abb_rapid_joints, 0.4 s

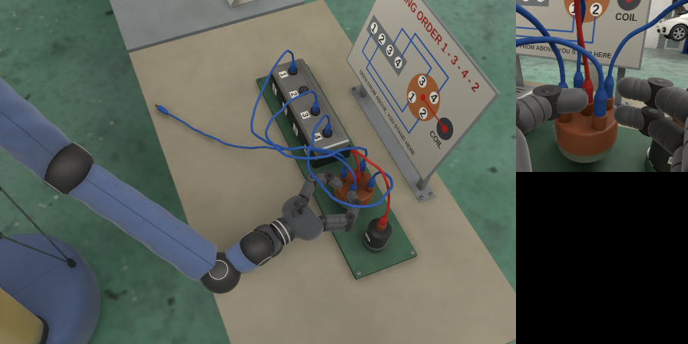R joints 0 19 124 69 -68 -8 81, 45 -1103 149, 60 -80 -1, -80 -60 0, 26, tips 0 -25 158, 15 24 160, -15 23 160. Torso joints 930. Base. Camera -581 -921 1251, 52 2 -85, 3 -100 -1
MoveAbsJ [0.0,19.4,124.1,68.7,-68.0,-8.2,81.2], vmax, fine, tool0;
g_MoveTo 25.9;
Set_thumb [0.0,-24.9,158.4];
Set_index [15.2,23.5,159.9];
Set_middle [-15.2,23.4,159.8];
Set_torso [930.0];
Set_base [0.0,0.0,0.0];

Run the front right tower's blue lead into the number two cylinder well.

MoveAbsJ [-2.7,11.3,123.3,81.1,-66.5,-6.6,91.4], vmax, fine, tool0;
g_MoveTo 26.4;
Set_thumb [0.0,-24.8,158.4];
Set_index [15.2,24.2,160.2];
Set_middle [-15.2,24.1,160.1];
Set_base [0.1,-0.1,0.0];
